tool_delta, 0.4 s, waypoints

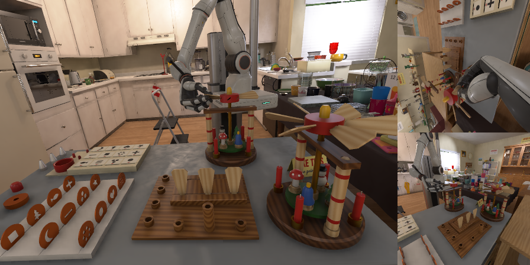R 21 148 781, 70 0 -71, -40 82 -40, 0, tips 21 55 176, 34 74 178, 9 76 178, -14 61 79, -31 59 72. Base. Camera 371, -3 35 94, 100 8 0

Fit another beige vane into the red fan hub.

R500500501500499500504t500497500i500503500m500503500r500500500l501499501 B500500500
